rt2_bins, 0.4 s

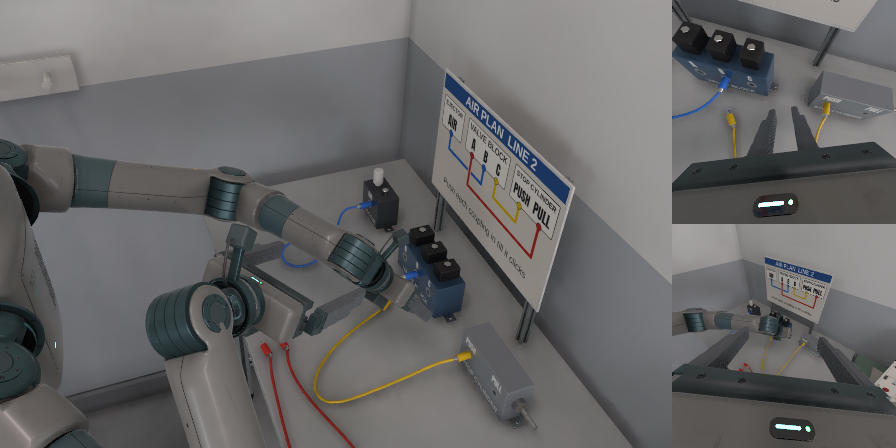R 506 -216 480, 71 54 -45, 57 -82 -9, 128. L 794 -21 107, 60 5 -80, 33 -93 19, 28. Base. Camera 299 -847 1118, 27 72 -64, 94 -34 1

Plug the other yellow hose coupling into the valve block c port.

0 128 128 128 128 128 128 0 103 179 102 153 134 169 199 128 128 128
